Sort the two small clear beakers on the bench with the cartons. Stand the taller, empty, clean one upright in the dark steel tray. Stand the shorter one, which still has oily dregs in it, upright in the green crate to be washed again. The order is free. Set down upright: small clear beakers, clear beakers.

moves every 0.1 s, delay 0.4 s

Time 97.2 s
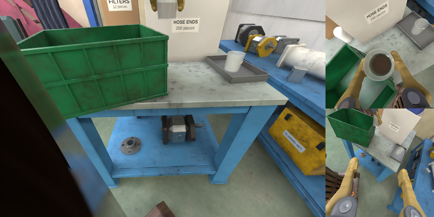C538 R564478272462554575589498546100e602444156 L500499362515577562597500476055e416450333

L435511510500484501500
L442511509501489501500e479535480
L455510506501493501500
L467507504
L480503502
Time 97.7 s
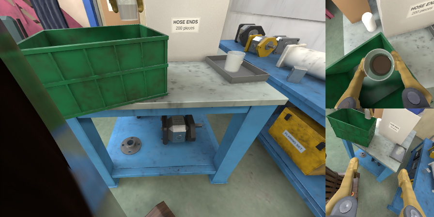C538 R564478272463554575589498546100e602444156 L471501369496577564600500507055e398470325

hold
L496500500500500500500
L498499499
hold
hold
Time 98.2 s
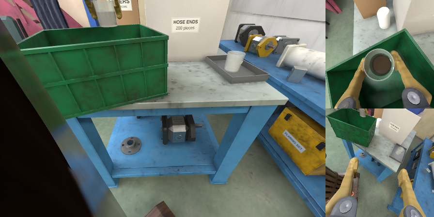C538 R564478272463554575589498546100e602444156 L456504371490576564599501515055e390485315

L499507499
L499518499
L499534499
L498547498
L498557498
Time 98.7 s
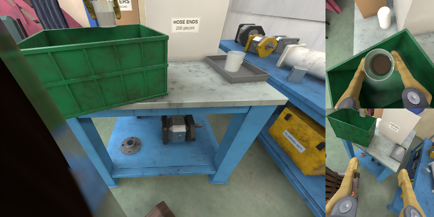C538 R564478272463554575589498546100e602444156 L455504371490576564599501515055e390486315

L498563498
L498564498
L498561497499501499500
L498550497
L498538497
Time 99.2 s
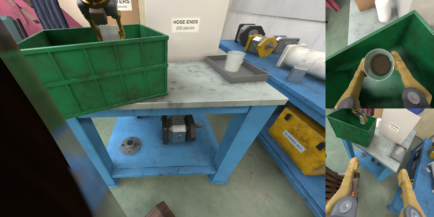C538 R564478272463554575589498546100e602444156 L455522371489576564599501515055e388488312

L498525497
L498515498
L498507498
hold
hold
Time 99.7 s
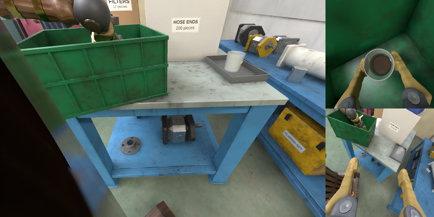C538 R564478272463554575589498546100e602444156 L455545371490577563599501515055e388487312

hold
L498500498500500499526
hold
hold
hold
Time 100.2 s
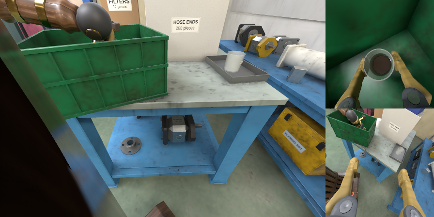C538 R564478272463554575589498546100e602444156 L455548371490577564599500515055e388486313

hold
hold
L499494499
L500486499
L500472499
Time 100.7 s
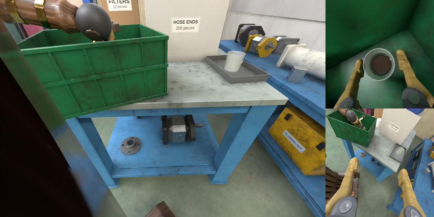C538 R564478272463554575589498546100e602444156 L455548371490577564599500515081e388486313

L500456498
L500443496
L500435493
L500434490
L500435489
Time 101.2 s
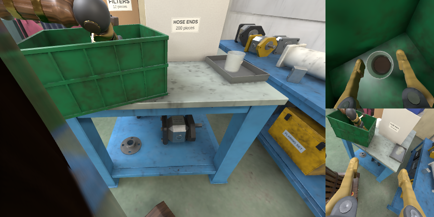C538 R564478272463554575589498546100e602444156 L455542371491577564599500515081e388487312

L500443489
L500455492
L499471494
L499485497
hold
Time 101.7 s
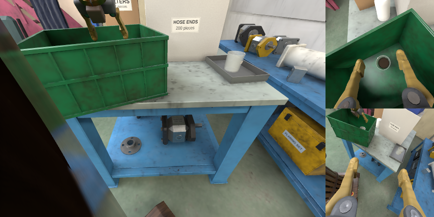C538 R564478272463554575589498546100e602444156 L456516368491577564599499515081e387489310

hold
hold
hold
hold
hold
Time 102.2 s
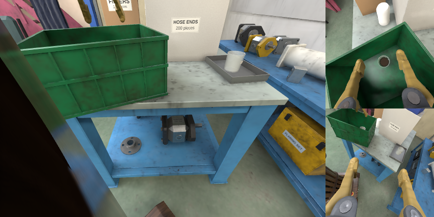C538 R564478272463554575589498546100e602444156 L456506366491577563599500515081e389487313

hold
hold
hold
hold
hold
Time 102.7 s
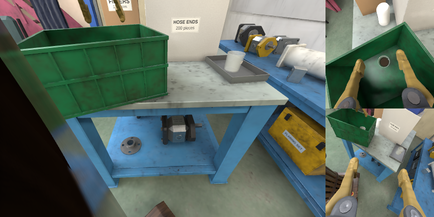C538 R564478272463554575589498546100e602444156 L456506366491577564599500515081e389487313

hold
hold
hold
hold
hold
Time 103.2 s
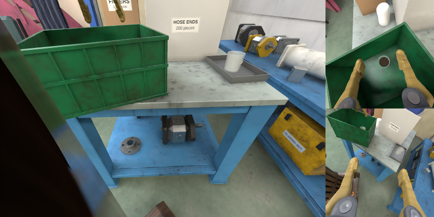C538 R564478272463554575589498546100e602444156 L456506366491577564599500515081e389487313

done
